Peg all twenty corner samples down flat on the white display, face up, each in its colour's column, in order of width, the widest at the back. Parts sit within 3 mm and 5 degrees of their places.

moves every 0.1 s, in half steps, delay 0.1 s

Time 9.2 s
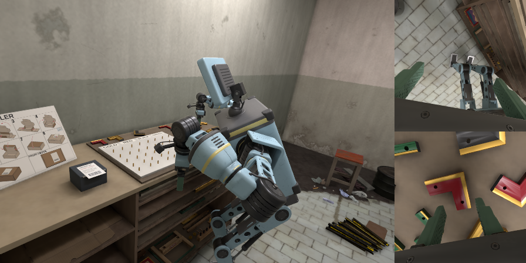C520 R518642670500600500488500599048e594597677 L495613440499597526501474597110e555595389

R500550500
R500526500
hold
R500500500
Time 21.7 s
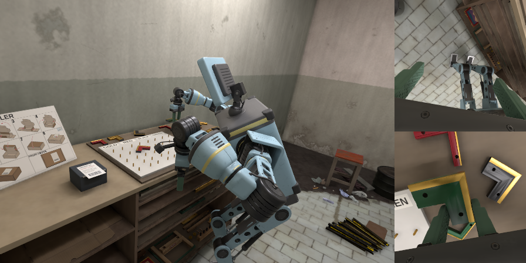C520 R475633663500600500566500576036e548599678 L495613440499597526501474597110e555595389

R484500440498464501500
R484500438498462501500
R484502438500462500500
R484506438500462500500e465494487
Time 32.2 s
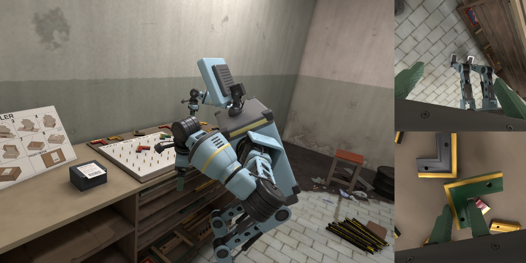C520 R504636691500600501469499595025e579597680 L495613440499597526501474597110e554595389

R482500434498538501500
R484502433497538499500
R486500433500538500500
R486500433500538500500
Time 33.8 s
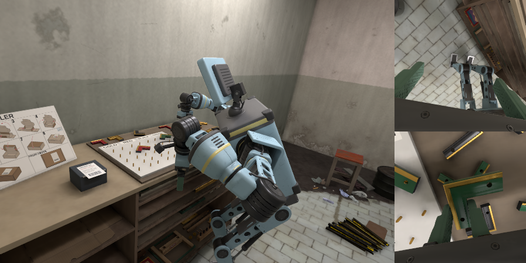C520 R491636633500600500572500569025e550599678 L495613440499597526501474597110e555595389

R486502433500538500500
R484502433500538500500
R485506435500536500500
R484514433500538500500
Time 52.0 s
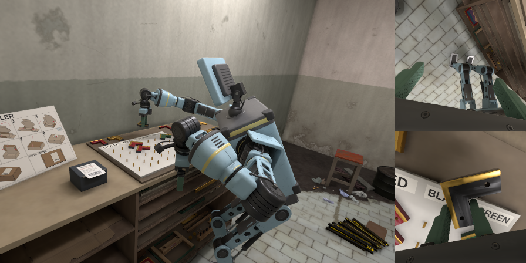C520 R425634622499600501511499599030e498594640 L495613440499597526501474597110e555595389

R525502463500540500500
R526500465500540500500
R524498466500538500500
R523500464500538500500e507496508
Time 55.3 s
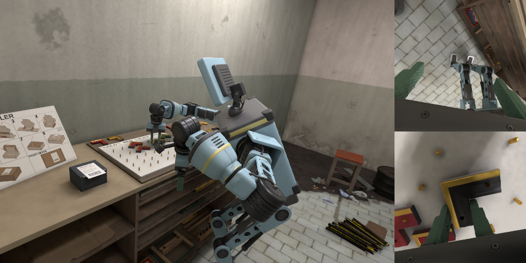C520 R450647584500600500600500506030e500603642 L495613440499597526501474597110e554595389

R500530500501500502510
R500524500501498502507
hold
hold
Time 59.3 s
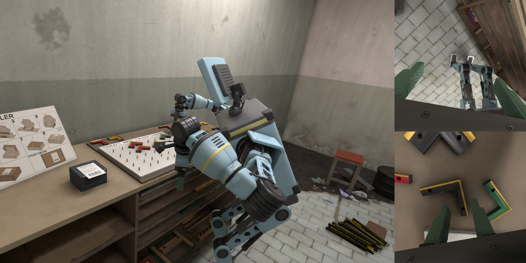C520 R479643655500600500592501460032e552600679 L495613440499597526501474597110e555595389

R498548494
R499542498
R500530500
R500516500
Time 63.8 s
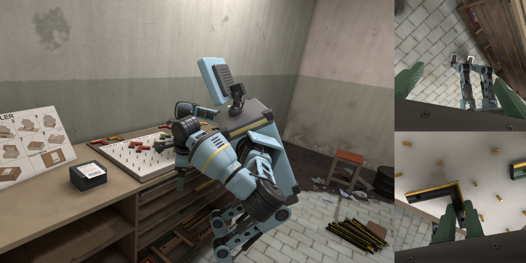C520 R490641564500600500496500600015e498602640 L495613440499597526501474597110e554595389

hold
hold
R501512502e503498508
R501524502
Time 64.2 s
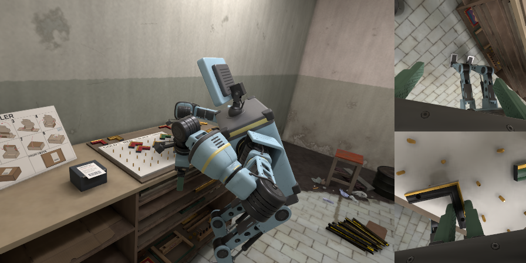C520 R490641564500600500494500600015e498602639 L495613440499597526501474597110e555595389

R501524502
R501520502
R500518500
R502520499
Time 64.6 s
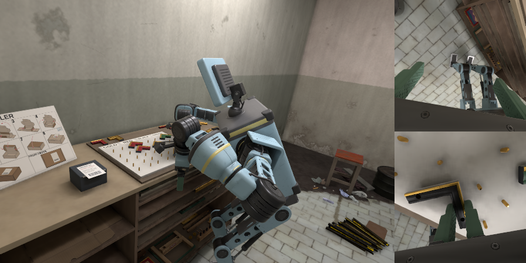C520 R491646564500600500494500600015e498603640 L495613440499597526501474597110e554595389

R500524500502500499500
R500528500502500499510
R500520500502500499507
R500508500
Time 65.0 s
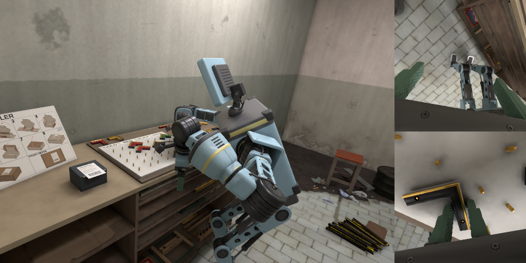C520 R491650564501600501494500600025e498606640 L495613440499597526501474597110e554595389

hold
R499498503
R499472503
R497446497498500501500
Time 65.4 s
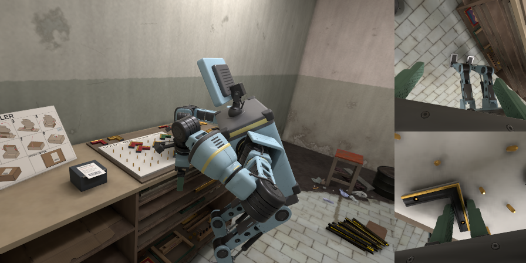C520 R491650564501600501494499600022e498606640 L495613440499597526501474597110e554595389

R478458476
R462488461
R470516470
R490530489501500502500
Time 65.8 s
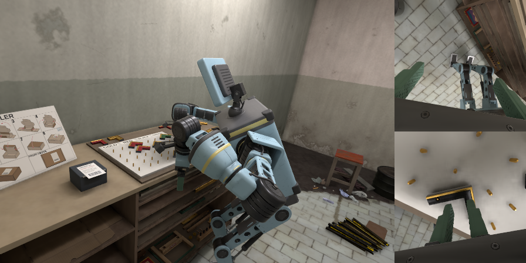C520 R485643559501600500494500600022e495602635 L495613440499597526501474597110e554595389

R500536500
R501534502503500501500
R501530502
hold
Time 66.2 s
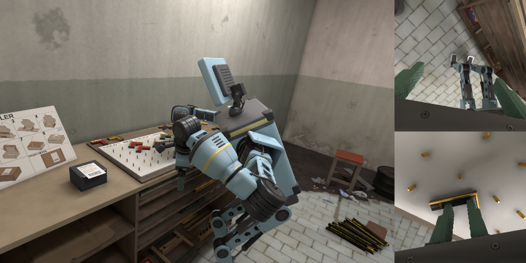C520 R485647558499600500494500600022e495604634 L496613440498597526501474597110e554595389

hold
hold
R501498504
R502468512501502497500e504460505
R509448542500506500500e521442541
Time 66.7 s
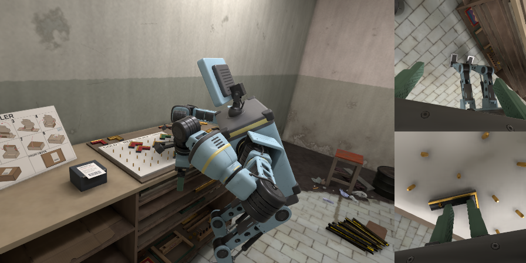C520 R485646559500600501494499600022e495604634 L495613440499597526501474597110e554595389

R517448575500512500520e541456570
R523466598500514500500e557482588
R524480606500514500500e572492593
R528494607501514497500
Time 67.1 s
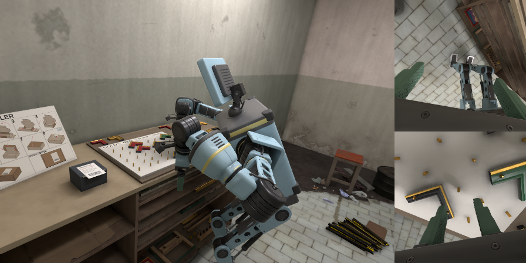C520 R489637575499600501503499600042e503596647 L495613440499597526501474597110e554595389

R530498606502516499500
R533502607500516500500
R534498605500514500500
R536500606500514500500
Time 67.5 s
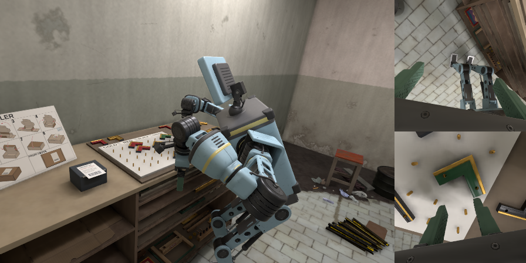C520 R494636596500600500513500599042e522597666 L495613440499597526501474597110e555594389

R538500603500514500500
R541500602502514499500
R543500601502514499500
R545500601500514500500e627504522
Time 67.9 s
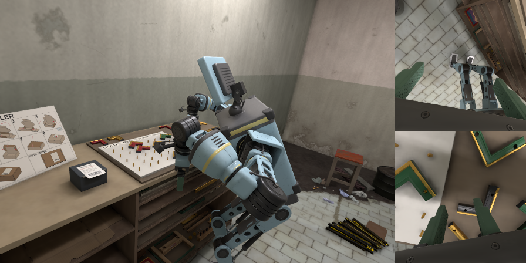C520 R503636618500600501523500597042e549597678 L495613440499597526501474597110e555594389

R547500600500514500500e627506511
R551500599500514500500e618506497
R552498596500514500500e613504489
R554500595500514500500e604506481
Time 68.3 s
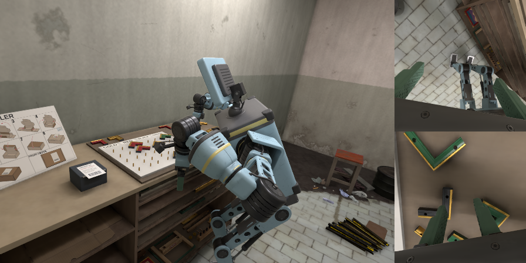C520 R513636640500600500533500594042e577598680 L495613440499597526501474597110e555595389

R556502597502514499500e602500476
R558500596502514499500e595484470
R561500593500514500500e589470463
R563500592500514500500e580476462
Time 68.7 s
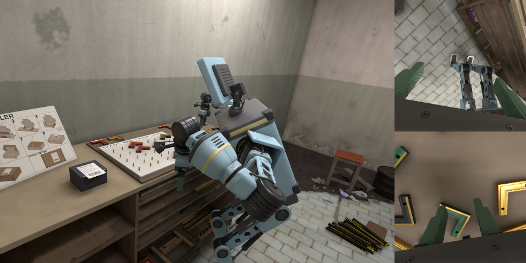C520 R527636663500600500544500590042e600598675 L495613440499597526501474597110e555595389

R564500589502514499500
R566502589502514499500
R568504588500514500500
R569510584500514500500e539504473
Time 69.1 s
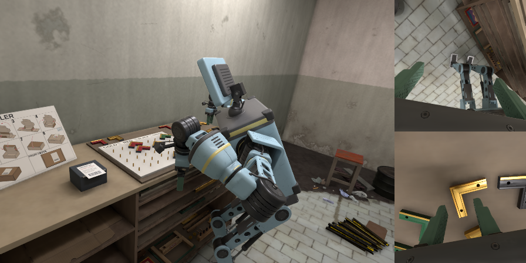C520 R540636681500600501552500585042e615594667 L495613440499597526501474597110e555595389

R570518581500514500500e530512478
R571520578502514499500
R569518573502514499500
R554512555502510499500
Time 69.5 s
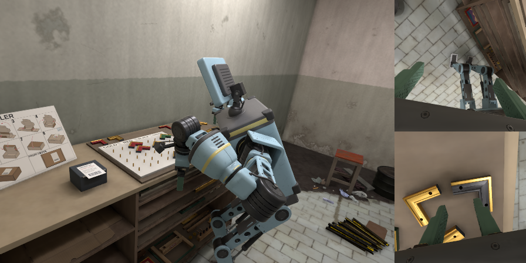C520 R555639698500600500561500579042e623595662 L495613440499597526501474597110e555595389

R537504538500508500500
R518500519
hold
R500500500
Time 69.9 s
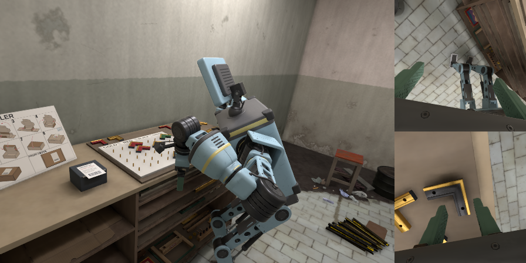C520 R564641707500600500566500575042e625595660 L495613440499597526501474597110e555595389

hold
R499504498
R504516494e505510496
R509530490e510516492
R509542490e510516492
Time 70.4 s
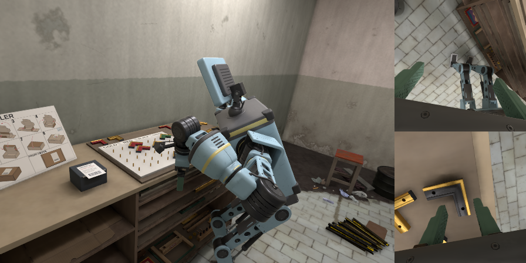C520 R564641707500600500566500575042e625596660 L495613440499597526501474597110e555595389

R504548494e505514496
R501540497e505512496
R500528500e500508500
R500514500
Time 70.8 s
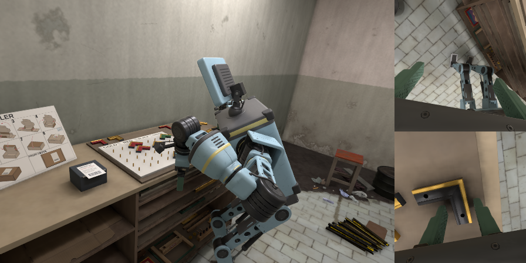C520 R566651705500600500566500575042e627599658 L495613440499597526501474597110e555595389

hold
hold
R500500500500500500460
R500500500500500500460
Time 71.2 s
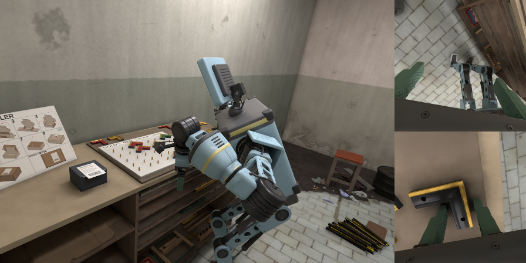C520 R566653705500600500566500575042e627599658 L495613440499597526501474597110e555595389

R500500500500500500465
hold
R500496500
R500476500
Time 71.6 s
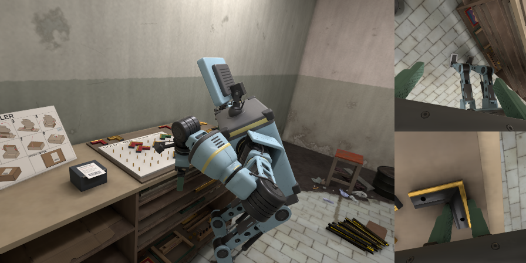C520 R566653705500600500566500575025e627599658 L495613440499597526501474597110e555595389

R496452495500498500500
R482434475499494498500e495482504
R463430452499492498500e490484508
R448444432500488500500e485490512
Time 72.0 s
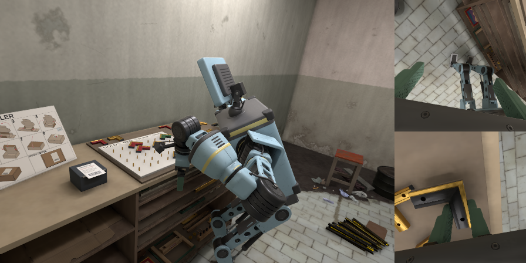C520 R563642702500600500564499577025e627596658 L495613440499597526501474597110e555595389

R439466420500486500500
R432484414500484500500
R432496412498484501500e467496525
R429500411498484501500e460504531
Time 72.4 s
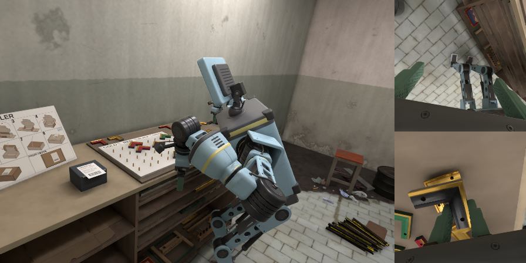C520 R549636684501600501555499584025e623594661 L495613440499597526501474597110e555595389

R431500410498484501500e449502536
R432500412498484501500e442500538
R432500414498486501500e425500540
R430500413500486500500e413498542
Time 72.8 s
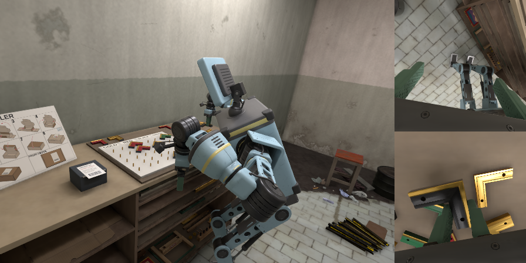C520 R534636665500600500545500590025e612594669 L495613440499597526501474597110e555595389

R432502412500484500500e402502540
R432500412498484501500e392506535
R432500412498484501500e381514530
R431502410500484500500
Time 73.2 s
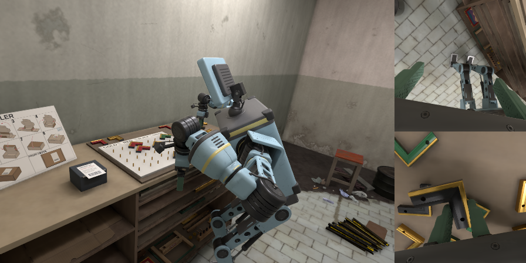C520 R521636649500600501535499594025e591594678 L495613440499597526501474597110e555595389

R432500412500484500500
R432500412498484501500
R430500413498484501500
R429500411500484500500
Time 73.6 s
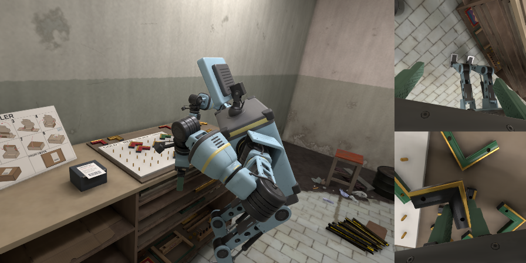C520 R505636627500600500523500597025e562598680 L495613440499597526501474597110e555595389

R431500410500484500500
R432502412501484502500
R432506412499484503500e389508440
R434512413498484501500e403504439
